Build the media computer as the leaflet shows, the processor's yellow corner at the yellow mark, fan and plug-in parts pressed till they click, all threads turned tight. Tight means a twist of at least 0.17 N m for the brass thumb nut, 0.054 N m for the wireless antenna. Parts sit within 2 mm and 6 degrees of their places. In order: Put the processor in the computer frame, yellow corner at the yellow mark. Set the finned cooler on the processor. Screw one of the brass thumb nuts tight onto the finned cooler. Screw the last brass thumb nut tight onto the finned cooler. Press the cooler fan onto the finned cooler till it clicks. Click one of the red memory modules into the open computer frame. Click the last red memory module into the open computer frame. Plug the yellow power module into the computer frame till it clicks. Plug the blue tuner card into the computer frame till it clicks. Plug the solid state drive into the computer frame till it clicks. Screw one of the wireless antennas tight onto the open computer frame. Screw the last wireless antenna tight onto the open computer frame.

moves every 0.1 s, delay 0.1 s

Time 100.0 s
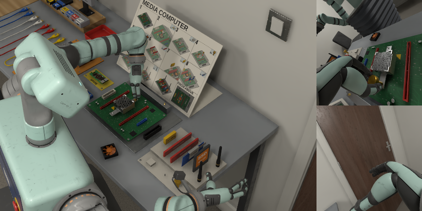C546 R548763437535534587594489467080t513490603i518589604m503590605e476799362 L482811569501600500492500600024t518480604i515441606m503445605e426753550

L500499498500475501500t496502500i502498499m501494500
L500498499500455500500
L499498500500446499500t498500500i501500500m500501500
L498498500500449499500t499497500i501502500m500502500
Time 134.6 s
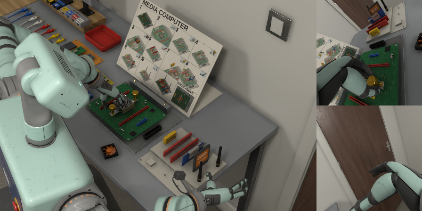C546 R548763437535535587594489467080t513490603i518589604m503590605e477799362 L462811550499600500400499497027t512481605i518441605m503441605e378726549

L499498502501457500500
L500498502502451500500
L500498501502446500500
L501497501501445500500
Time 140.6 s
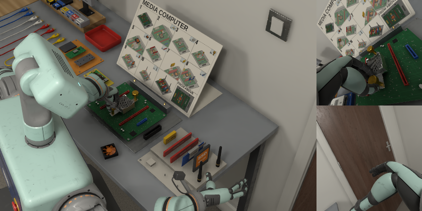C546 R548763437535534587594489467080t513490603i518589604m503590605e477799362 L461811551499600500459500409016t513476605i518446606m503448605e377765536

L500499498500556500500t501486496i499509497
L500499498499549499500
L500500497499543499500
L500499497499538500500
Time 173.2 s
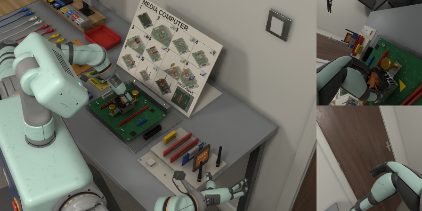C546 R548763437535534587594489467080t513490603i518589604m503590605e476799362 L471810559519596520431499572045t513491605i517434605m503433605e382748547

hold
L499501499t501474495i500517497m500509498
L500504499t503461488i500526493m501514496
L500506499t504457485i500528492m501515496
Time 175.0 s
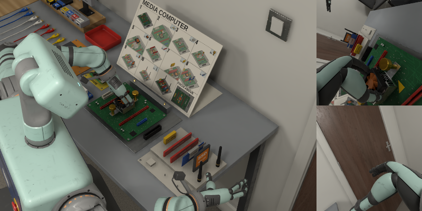C546 R548763437535534587594489467080t513490603i518589604m503590605e477799362 L471812558519596520431499572043t510492604i516436605m504435604e382749547

Lt499501500i499500500m500500499
Lt499501500i499499500m500499500
Lt499501500i500498500m500498500
Lt500501500i500498500m500498500
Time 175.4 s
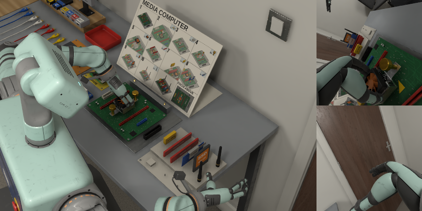C546 R548763437535534587594489467080t513490603i518589604m503590605e477799362 L471812558519596520431499572048t510495604i516435605m503434604e382749547

Lt500504499i500494500m500495500
Lt502506500i501490501m500491501
Lt502503500i501493500m500493501
Lt502500500i501496500
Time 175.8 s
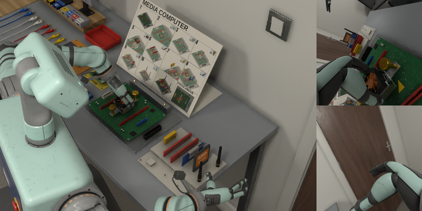C546 R548763437535535587594489467080t513490603i518589604m503590605e477799362 L471812558519596520431499572060t510499604i516426605m503427605e382749547

Lt502498500i501499500
hold
Lt501499500
hold
L500496498
L500488497
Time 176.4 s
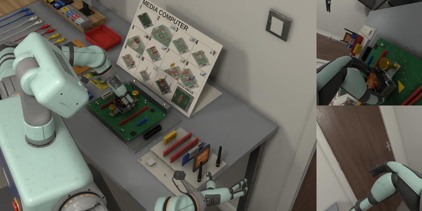C546 R548763437535535587594489467080t513490603i518589604m503590605e477799362 L471812558519596520431499572060t513498604i518424605m503425605e382749547

L502481496t500497500i500502500m500502500
L509479490t500491501i500504500
L517480484t500496500i500502500
L522485480t500494500i500503500m500502500
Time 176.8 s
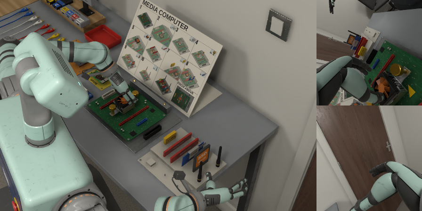C546 R548762437535534587594489467080t513490603i518589604m503590605e477799362 L474805555519596520431499572053t513493605i518427605m503426605e383745548

L524490477499501500500t501483498i500511499m500507499
L524494476t500498500i500504500m500505500
L524496477t500490499i500506500m500505500
L524498477500500501500t499504500i500500501
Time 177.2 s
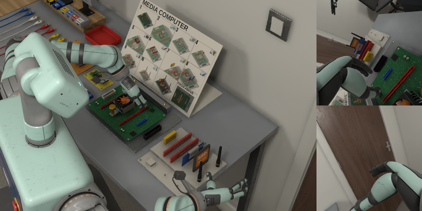C546 R548763437535535587594489467080t513490603i518589604m503590605e477799362 L484801546519596519431499573039t513484604i518434605m503432605e390746551

L524499476t500501500i500502500m500502500
L524499476t500500501i500502499
L524498477t501489499i500508499m500503500
L524498477499501500500t500498500i500503500m500505500
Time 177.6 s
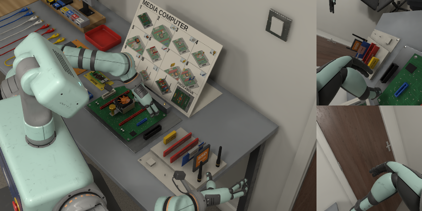C546 R548763437535535587594489467080t513490603i518589604m503590605e476799362 L495802536518597519431498573035t513483604i518437605m503434605e400751551

L524499477t500498500i500504500
L524500477m500505500
L524500477500500500500t500493499i500504500m500502500
L524501476t502480494i500512497m500506498
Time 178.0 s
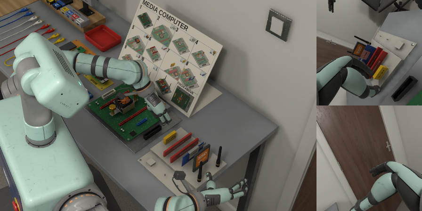C546 R548763437535535587594489467080t513490603i518589604m503590605e476799362 L506802526517597518432498573026t513480604i517441605m503440605e412756550

L523503476t500498500i500503500m500504500
L523508477500500500500t499503502i500501501m500504501
L522513479t499507503i500498502m500503501
L515515486t500496499i500503499m500502499
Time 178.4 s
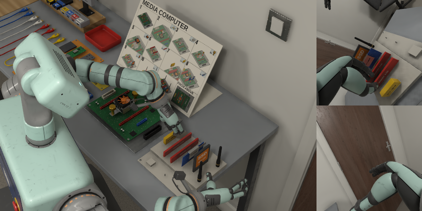C546 R548763437535534587594489467080t513490603i518589604m503590605e476799362 L515804517517597518432498573014t513472603i518447605m503444605e424761547

L507515492500501500500t502481493i500513495m500506497
L501509496t500501500i500500501m500501500
L499502499i500496502
hold
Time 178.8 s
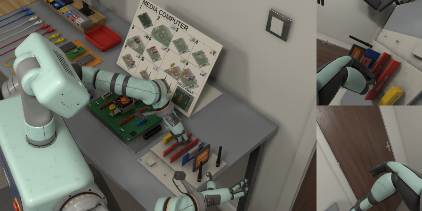C546 R548763437535534587594489467080t513490603i518589604m503590605e476799362 L520811513516597518433498574005t513467602i518451604m503448604e429765543

Lm500499501
hold
hold
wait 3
L499503500
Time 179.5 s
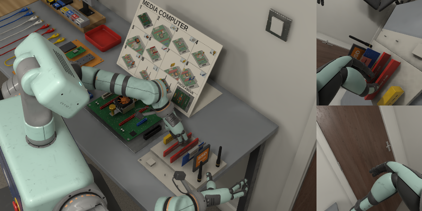C546 R548763437535534587594489467080t513490603i518589604m503590605e476799362 L520811513516597518433498574015t513474604i518447605m503447605e429765543

L500507499
L500509499
L499508499t500498501i500503500m500503500
L499504499t500496501i500506500m500505500
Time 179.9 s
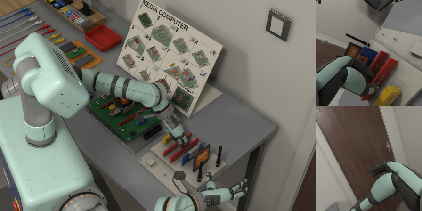C546 R548763437535534587594489467080t513490603i518589604m503590605e476799362 L520814513516597518433498574015t513474604i518447605m503447605e429767542

Lt500495500m500505500
Lt500494500i500506500m500506500
Lt500494500i500506500m500506500
Lt500499500i500501500m500506500
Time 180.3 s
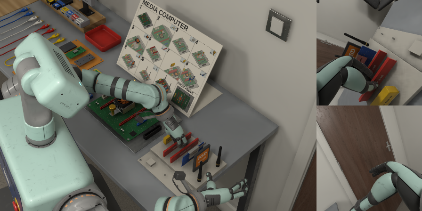C546 R548763437535534587594489467080t513490603i518589604m503590605e476799362 L520815513516597518433498574005t513470605i518452606m503452606e428767542

Lt500495498i500504498m500501499
Lt501490496i499506497m500502498
Lt501485495i499507497m500502498
Li500506497
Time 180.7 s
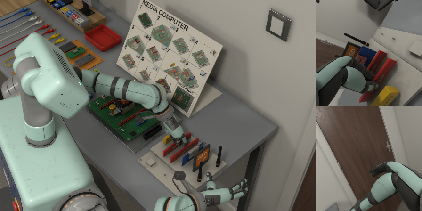C546 R548763437535534587594489467080t513490603i518589604m503590605e476799362 L520815513516597518433498574003t513471605i518456606m503454606e428767542

Li500506497
L499497500t501487496i500506497e499503498
L499488500
L498476501
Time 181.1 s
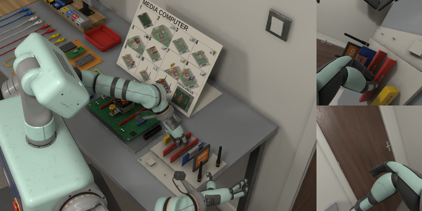C546 R548763437535534587594489467080t513490603i518589604m503590605e476799362 L520815513516597518433498574002t513470605i518456606m503455605e428768541

L492468506499500499500
L484467513
L474475522
L466485529499500499500
